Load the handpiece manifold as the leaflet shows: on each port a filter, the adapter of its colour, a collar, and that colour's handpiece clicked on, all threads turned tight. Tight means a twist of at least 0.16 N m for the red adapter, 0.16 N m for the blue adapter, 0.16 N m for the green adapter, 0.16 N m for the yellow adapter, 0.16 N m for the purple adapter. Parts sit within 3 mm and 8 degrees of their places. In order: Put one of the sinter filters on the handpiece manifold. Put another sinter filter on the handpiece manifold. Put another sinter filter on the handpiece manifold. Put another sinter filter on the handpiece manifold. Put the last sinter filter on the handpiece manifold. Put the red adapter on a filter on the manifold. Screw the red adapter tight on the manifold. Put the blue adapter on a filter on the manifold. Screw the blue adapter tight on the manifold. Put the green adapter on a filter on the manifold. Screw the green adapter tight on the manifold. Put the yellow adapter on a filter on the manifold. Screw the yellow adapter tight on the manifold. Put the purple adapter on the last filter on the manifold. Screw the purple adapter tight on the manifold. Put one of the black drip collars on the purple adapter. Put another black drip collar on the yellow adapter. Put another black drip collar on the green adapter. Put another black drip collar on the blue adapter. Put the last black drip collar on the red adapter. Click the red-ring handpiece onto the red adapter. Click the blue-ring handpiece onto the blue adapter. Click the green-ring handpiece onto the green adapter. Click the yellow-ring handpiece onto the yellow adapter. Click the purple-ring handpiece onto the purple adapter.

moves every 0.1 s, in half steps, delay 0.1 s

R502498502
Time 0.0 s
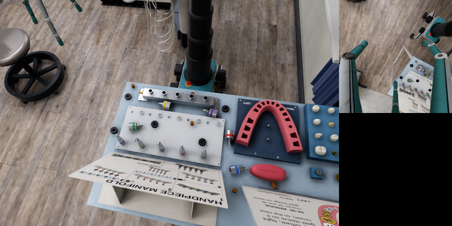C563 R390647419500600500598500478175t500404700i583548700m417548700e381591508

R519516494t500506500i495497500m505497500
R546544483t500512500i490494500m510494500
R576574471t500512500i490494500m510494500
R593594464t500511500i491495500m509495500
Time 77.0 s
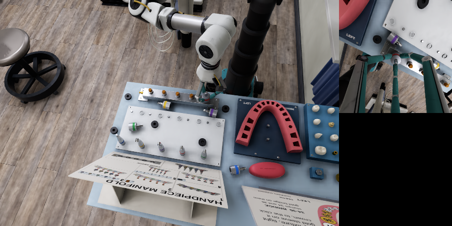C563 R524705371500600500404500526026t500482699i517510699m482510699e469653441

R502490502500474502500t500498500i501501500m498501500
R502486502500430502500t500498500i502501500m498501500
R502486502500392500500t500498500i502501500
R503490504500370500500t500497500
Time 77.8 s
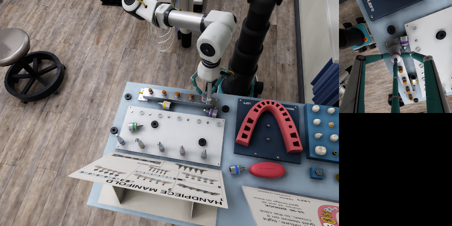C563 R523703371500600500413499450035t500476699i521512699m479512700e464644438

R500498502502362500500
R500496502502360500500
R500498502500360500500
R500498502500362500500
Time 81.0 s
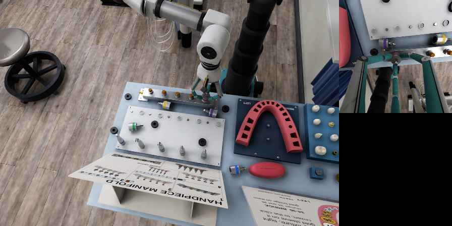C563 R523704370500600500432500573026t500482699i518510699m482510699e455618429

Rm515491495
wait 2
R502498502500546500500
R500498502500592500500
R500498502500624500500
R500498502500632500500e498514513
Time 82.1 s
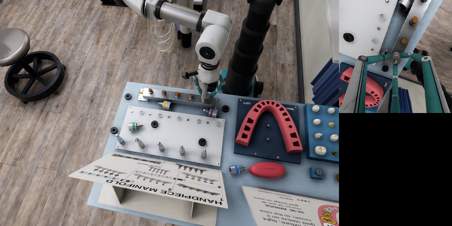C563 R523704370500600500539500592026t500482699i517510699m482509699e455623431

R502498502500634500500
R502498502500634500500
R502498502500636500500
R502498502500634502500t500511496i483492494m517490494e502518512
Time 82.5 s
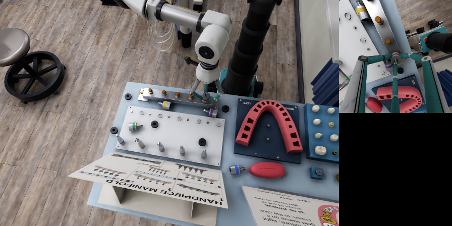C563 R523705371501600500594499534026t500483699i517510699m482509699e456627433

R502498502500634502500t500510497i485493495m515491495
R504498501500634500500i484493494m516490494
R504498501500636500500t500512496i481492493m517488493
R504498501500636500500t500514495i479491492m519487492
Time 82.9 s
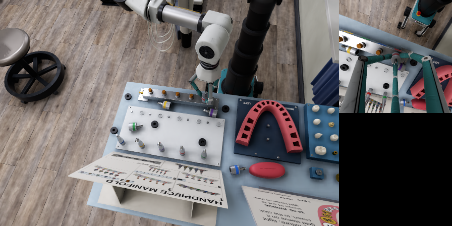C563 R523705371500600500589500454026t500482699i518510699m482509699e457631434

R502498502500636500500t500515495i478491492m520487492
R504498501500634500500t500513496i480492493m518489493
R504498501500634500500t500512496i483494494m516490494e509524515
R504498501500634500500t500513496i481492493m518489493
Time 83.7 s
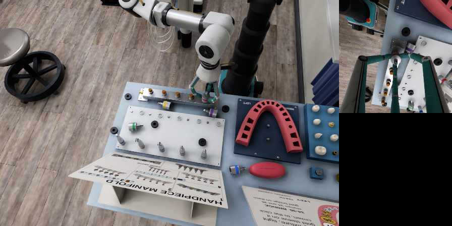C563 R523705371501600500447500415026t500482699i517510699m481509699e462642438

R502498500500634500500e512526512
R502498500498634500500e502508508
R502498500498634500500
R502498500500628500500t500508498i489495497m512494497
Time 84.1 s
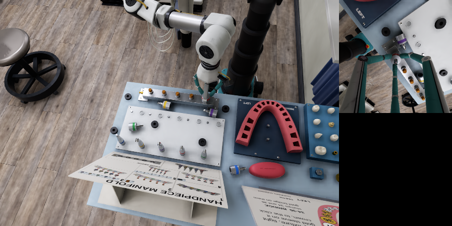C563 R524705371500600500402500482026t500482699i517510699m481509699e465647439

R502498502500598500500t500503499i496498499m504498499e512522512
R502496502500558500500t500499500i501500500m500501500
R502494502500512502500i501501500m499500500
R502490502500474500500t500498500i501502500m498500500
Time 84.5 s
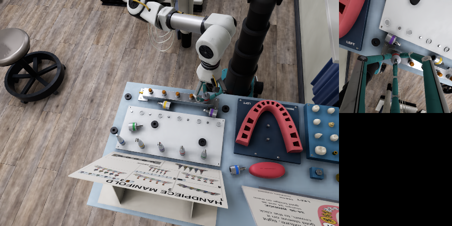C563 R524705371500600500406500535029t500481699i519510699m480510700e467651440

R502486502500428500500t500498500i501502500m498500500
R503486504500390500500
R503490504500366500500t500498500i501500500m500501500
R503494504500358500500t500498500i501500500
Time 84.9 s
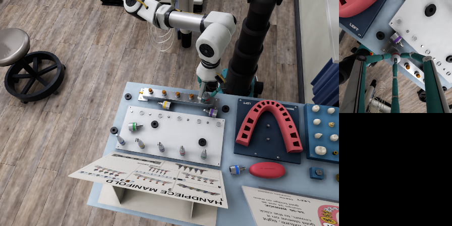C563 R523703371500600500400500500032t500479699i520512700m479510700e465647439

R501496504500358500500m500501500e472454493
R501498504500358500500t500498501i501500500m500501500
R500498502500358500500
R502498502500358500500
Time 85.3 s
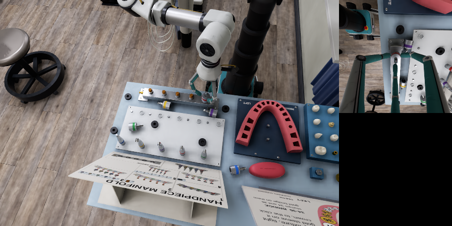C563 R523703371500600500444500417035t500476699i521512700m479511700e461640437

R502496500500356500500
R500498502500356500500
R500498502500356500500
R500498502500358500500e484464493
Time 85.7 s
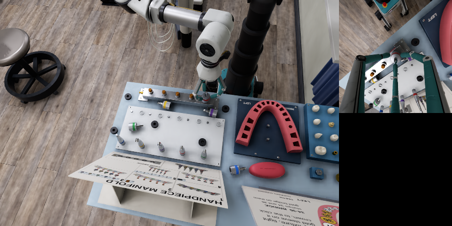C563 R523703371500600500528500404035t500475700i521512700m479512700e459635435

R500498500500358500500
R502498500500358500500
R502498500500358500500
R502496500500358500500
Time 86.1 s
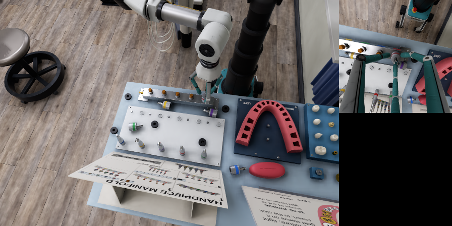C563 R523703371500600500592500460035t500475700i521512700m479512700e456629434

R502496500500356502500
R502498500500356502500
R504498499498356500500e491468494
R504498499500358500500
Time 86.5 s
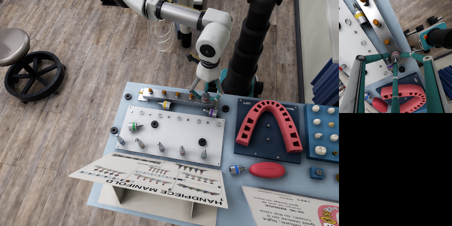C563 R523703371500600500594500535035t500475700i521512700m479512700e456625432

R504498501500358500500
R504498501500362500500t500504500i497499500m503499500
R504504501500386500500t500506500i495497500m505498500
R502510502500418500500t500506500
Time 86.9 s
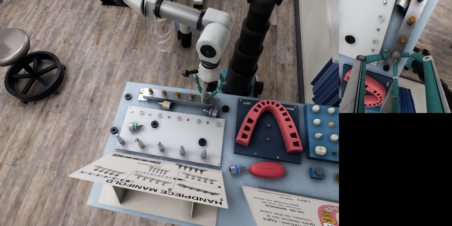C563 R523703370500600500534500594034t500476700i520512700m479512700e455621430

R502508502500454500500t500506500i500499500m501500500
Rt500504499i495496498m506497498
Rt500509496i486492495m515493495
Rt500514494i478488492m523489492
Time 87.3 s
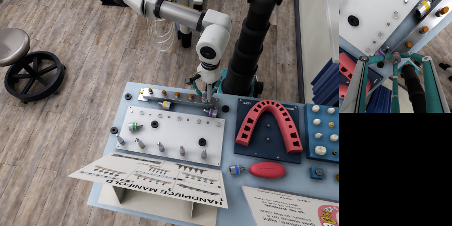C563 R523704370500600500497500600028t500482700i519511700m481510700e455620429

Rt500513495i480489493m521491493
R502500502500508500500t500510497i484492494m517493494
R501500504500546500500t500511497i481491494m519493494
R501500504500588500500t500513496i479490492m521491492
R501500504500620500500t500515495i476489491m523490491
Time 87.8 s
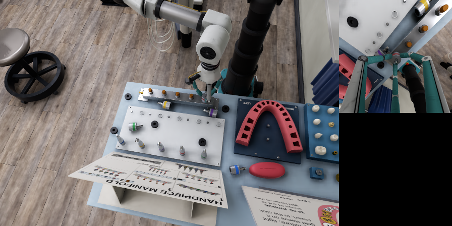C563 R523704370500600500505500600026t500483699i518510699m482509699e455620430

R501500504500632500500i476490491
R501500504500634502500m523491492
R501500504500634500500
R503498504500634500500e502516512
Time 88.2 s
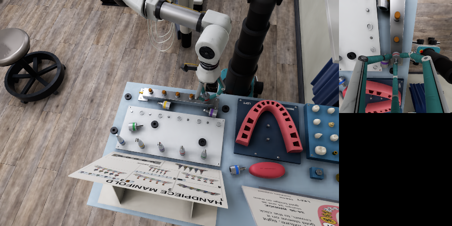C563 R523704370500600500572500569025t500483698i518510699m483509699e455624432

R503498504500636500500i476491492
R505500503500636500500
R505500503500634500500
R505498503500634500500
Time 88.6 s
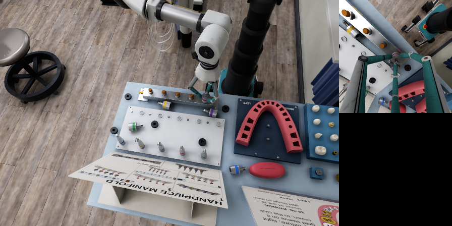C563 R523704371500600500600500494025t500483698i518510699m483509699e456628433

R505498503500634500500
R507500503500634500500
R506500501500634500500e506522511
R506500501500634500500t500514496i475492491m523492492
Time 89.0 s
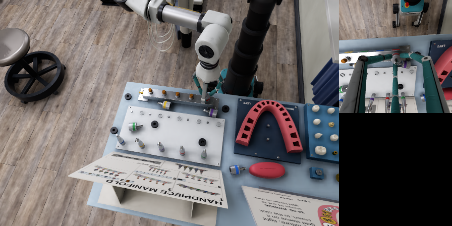C563 R523704371500600500571500430025t500483698i518510699m483509699e458633435

R506498499500636500500
R506498499500636500500
R506500499500634500500
R504500497498634500500
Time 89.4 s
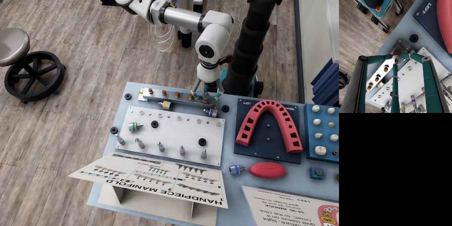C563 R523704371500600500497500400025t500483698i518511699m482509699e460638437

R504500497498634500500
R502498498500634502500e515530513
R502498498500634500500t500512496m524493492
R501500496500636500500
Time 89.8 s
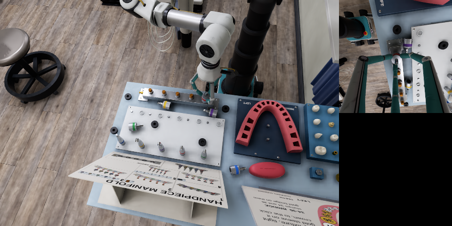C563 R524705371500600500425500434025t500484698i517511699m482510699e463644438

R500500498500630500500t500509497i481493494m519494494
R500500498500598502500t500503499i494498498m506498498
R500498500500556502500t500499500i501500500m499500500
R500496500498510502500t500499500i501501500
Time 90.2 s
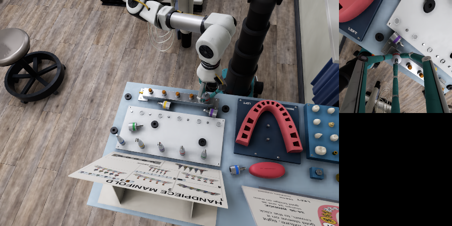C563 R524705371501600500401501515026t500483698i518511699m482510699e467650440

R500492502498474500500t500499500i501502500m499500500e485482499
R500488502500432500500t500499500i501502500m498501500e476468492
R500486502500398500500t500498500i502502500m498502500e471458489
R502488502500378500500i501501500e472458491
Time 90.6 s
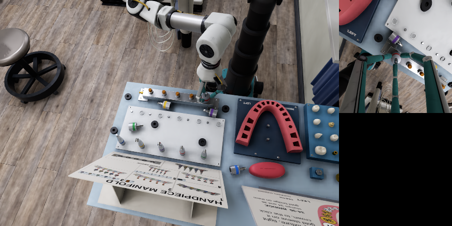C563 R524704371500600500400500506031t500480699i520512700m480511699e466649440

R503492504500370500500m501500500e474458493
R503496504500368500500t500498500i500499500m501500500e476462494
R503498504500368500500t500498500
R501498504500368500500t500498500
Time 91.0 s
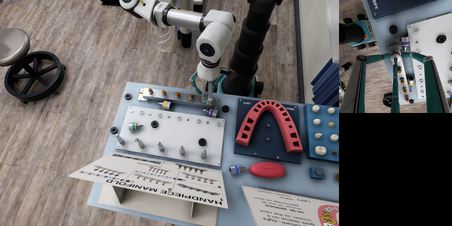C563 R523703371500600500424500435034t500478699i521513700m479512699e462642438

R500498502500370500500t500498501m499500500
R500498502500368500500
R500498502500368500500
R500498500500368500500
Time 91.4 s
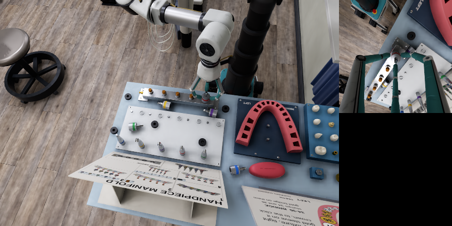C563 R523703371500600500494500400036t500475700i521513700m479512699e459637436

R502498500500368500500e484466493
R502498500500370502500
R500498500500374502500
R502510502500398500500
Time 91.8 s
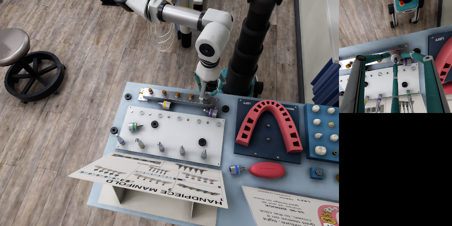C563 R523703371500600500568500427036t500475700i521513700m479512699e457632434

R502520502500428500500t500504500i498498500m502499500
R502520502500458500500t500506500i496497500m504498500
R502512502500476500500t500506500i496497500m504498500
R502504502t500506500i499500500m504498500
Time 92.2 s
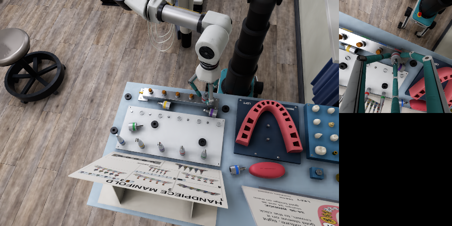C563 R523705371500600500594500467033t500478700i520512700m480511699e457630434

Rt500503499i496498499m503499499
Rt500509497i488493496m511494496
Rt500514494i480488492m519490493
Rt500514495i481489493
R504498501500506500500t500513496i482490494
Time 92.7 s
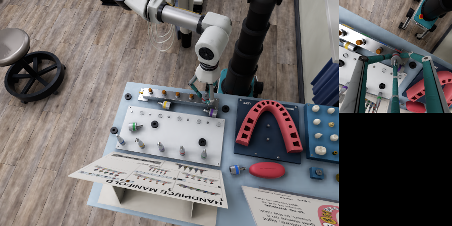C563 R523706371500600500597500474026t500483699i518510699m482510699e457630434

R504498501500546500500t500517494i477487491m524488491
R504498501500590500500i476487490m525487490
R504498501500622500500t500519493i473487489m526485489
R505498503500634500500t500522492i469487487m528483487
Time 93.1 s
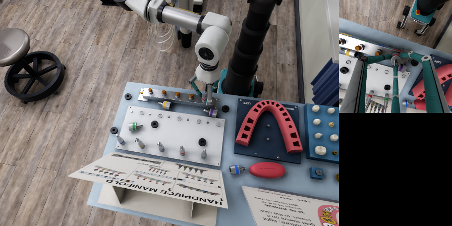C563 R523706371500600500588500452025t500483699i519508699m483511699e457631435

R504498501500636500500t500524491i465485486m531481486e507522513
R504498501500638500500t500525490i464485484m533480484
R504498499500638500500
R504498499500632500500
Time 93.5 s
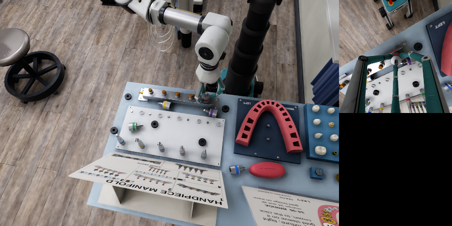C563 R523706371500600500524500403024t500484698i518508699m483510699e459636436

R504498499500606502500
R502498500500576502500i463486484
R502498500500556502500
R502498500498548500500
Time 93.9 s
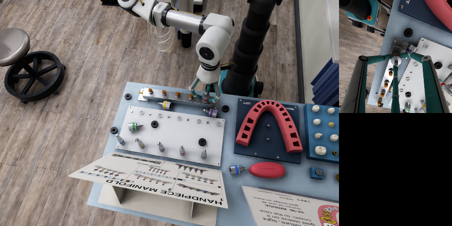C563 R523706371500600500462500407024t500484698i518508699m483510699e462641438

R500498500498546500500
R500498500500544500500
R500498500500544500500
R500498500500544500500e501504506
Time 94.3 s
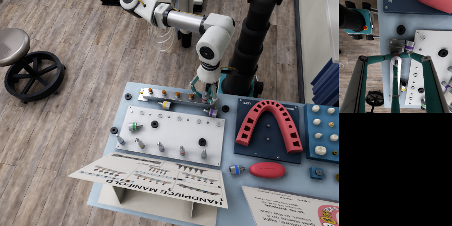C563 R524706371500600500434500425024t500484698i518509699m483510699e463644439

R500498500500546500500i463487484
R500498500500546500500
R500498500500546500500
R500498500500546502500
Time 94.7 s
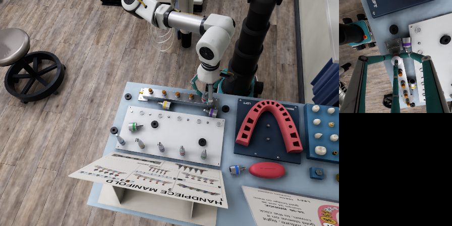C563 R524707371500600500416500446024t500484698i518508699m483511699e464645439

R500498500500546502500t500524491i461490484m532477484
R500498498500544500500
R500498498500536500500i459492484m530475484
R500498500500526500500
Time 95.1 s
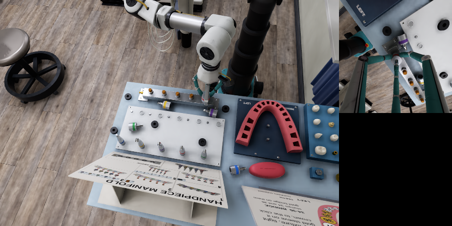C563 R524707371500600500404500471024t500484698i519507699m484512698e466648440

R500498500500520500500i459494484m530474484
R502498502500494500500
Rt500523492i458495484m530472484
R502498502
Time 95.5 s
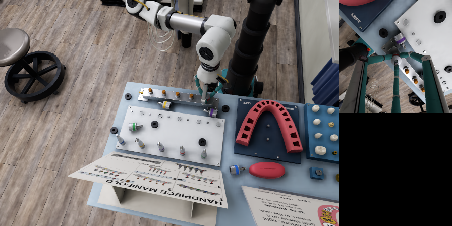C563 R524707371500600500401500483024t500484698i519508699m485513698e466649440

Rm529473484
hold
Rt500513496i478493493m517485493
R502498502500500500500t500501500i498499500m502499500
Rt500499500i501500500m499500500
Rt500499500i501501500m499501500
R502500502500500500500t500499500i501501500m498500500
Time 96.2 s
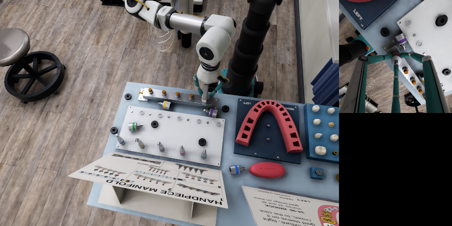C563 R524706371500600500403500476029t500482699i520510700m482513699e466649440

Rt500498500i501501500m498500500
R502492502
R502480502500502500500e491486498
R504460499t500495500i503503500m497501500e486474489
R505440495t500491500i505504500m494502500e479456474
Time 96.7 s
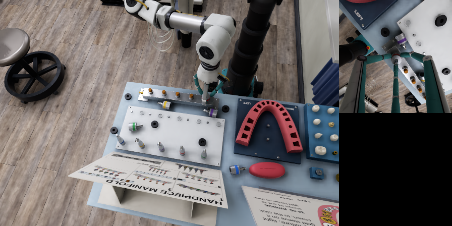C563 R524705371501600500403501476032t500480699i521511700m480513699e466648440

R512422477500498502500t500491501e478436447
R523412449501494506500e489416411
R537422415502492510500e509404380
R547446385502488512500m499500500e533400363
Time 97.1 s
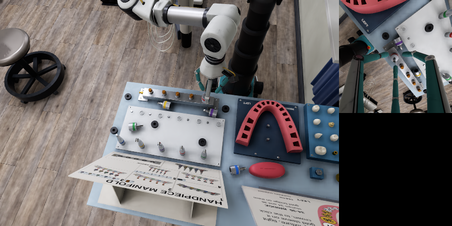C563 R526692365498600500403499475047t500470700i526515700m474515699e463639431

R554472367502486512500e559420364
R555488361503486514500e582450376
R554498361503486514500e599474389
R555504363501486514500e611482399
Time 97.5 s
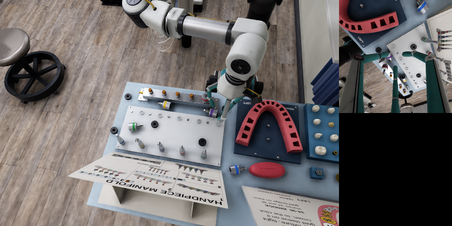C563 R534687342490600502406492467047t500470700i526515700m474515699e473624406

R553518365500486512500e617484410
R552538370500486512500
R549558376500486512500
R547576385500488512500
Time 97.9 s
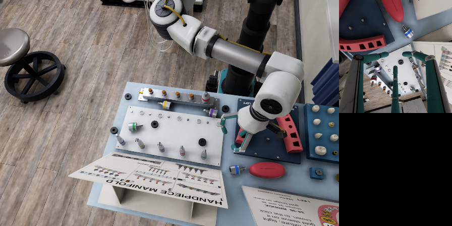C563 R543692318483598504410486459047t500470700i526515700m474515699e494621388

R538582403500490510500
R522580433497492507500
R507564464497494505500
R499538486
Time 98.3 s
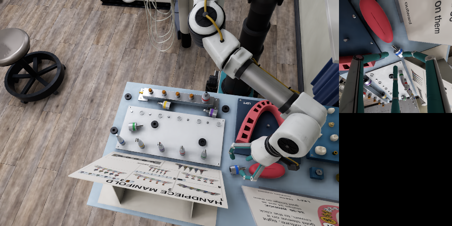C563 R548705302477597505413482454047t500470700i526515700m474515699e520622380

R498516498
hold
R501500504
hold
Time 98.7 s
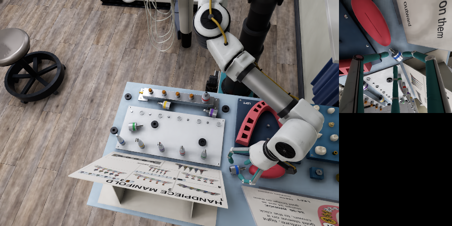C563 R548709300476597503414481453047t500470700i526515700m474515699e523624380

hold
hold
R501514504
R499528504500498500500
R495538505
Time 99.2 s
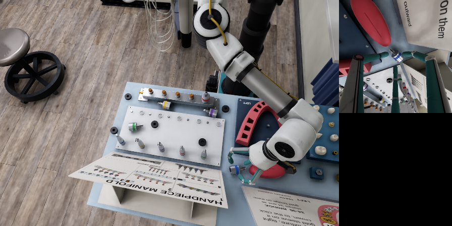C563 R548710301476597503414481453047t500470700i526515700m474515699e523624380

R494536503
R496524503
hold
hold
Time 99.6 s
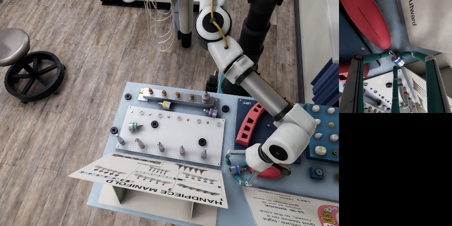C563 R547716301476597503414481452047t500470700i526515700m474515699e525627381

hold
Rt500506500i495497500m504498500
Rt500512500i490494500m509495500
Rt500512500i489494500m510495500
Rt500512500i499500500m500500501
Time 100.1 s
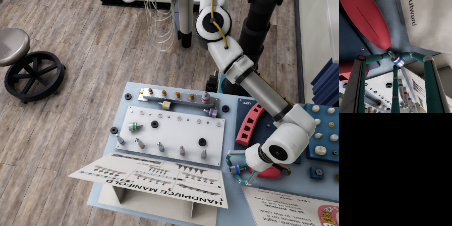C563 R547716301476597503414481452037t500476700i522512700m477513699e525627381

Rt500501498i495497497m505498498
Rt500503497i489494495m510495496
Rt500505497i484491495m514493495
Rt500506498
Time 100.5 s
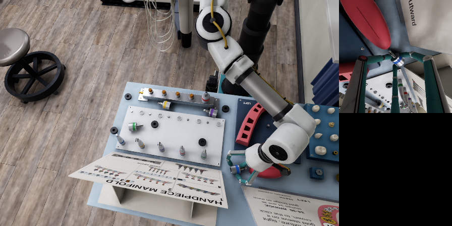C563 R547716301476597503414481452029t500483698i521510699m479510699e525627381

hold
hold
R505486503e497486494
R505474505500500498500e485486497
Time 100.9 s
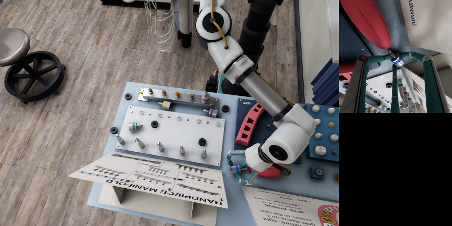C563 R547716301476597503414481452028t500484698i521510699m479509698e525627381

R496460521494504489500e429492510
R482458544490508480500e374506535
R459460573485514466500
R445466594481518455500
